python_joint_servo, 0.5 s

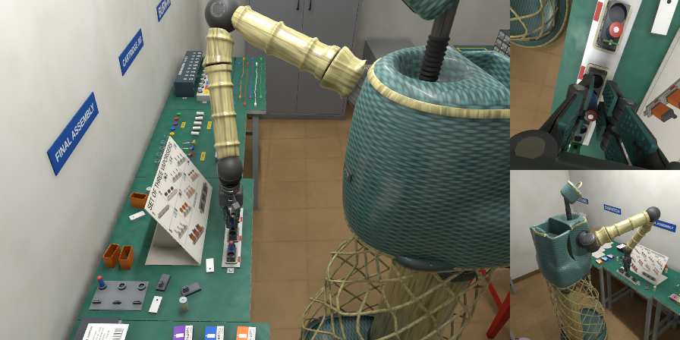R joints 115 32 18 129 -113 -33 12, 500 -236 96, 0 0 -100, 99 -12 0, 15. Torso joints 814. Base. Camera 536 809 1104, -9 -79 -60, -99 11 0
arm.servo_j([2.008, 0.552, 0.319, 2.247, -1.972, -0.567, 0.215])
arm.gripper.move(0.015)
torso.move(0.814)
base.move(0.000, 0.000, 0.000)

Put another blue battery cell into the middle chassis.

arm.servo_j([1.985, 0.552, 0.324, 2.235, -1.995, -0.569, 0.230])
arm.gripper.move(0.009)
